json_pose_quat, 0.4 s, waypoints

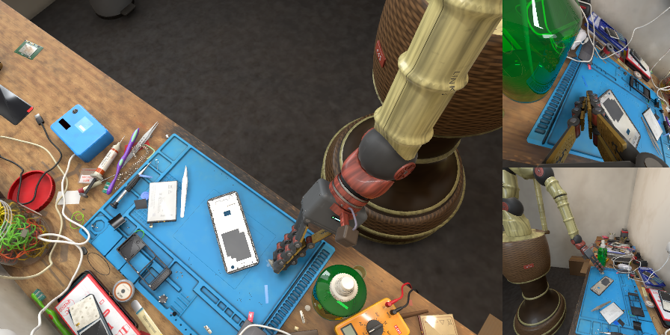R 483 426 792, 63 36 -69, 78 -36 52, 2. Camera 487 560 1475, 5 -44 -90, -99 10 -10
{"arm": {"position": [0.483, 0.426, 0.792], "rotation": [0.056, 0.728, 0.564, 0.387], "gripper": 0.002}}

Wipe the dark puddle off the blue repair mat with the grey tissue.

{"arm": {"position": [0.493, 0.425, 0.792], "rotation": [0.058, 0.729, 0.560, 0.389], "gripper": 0.005}}
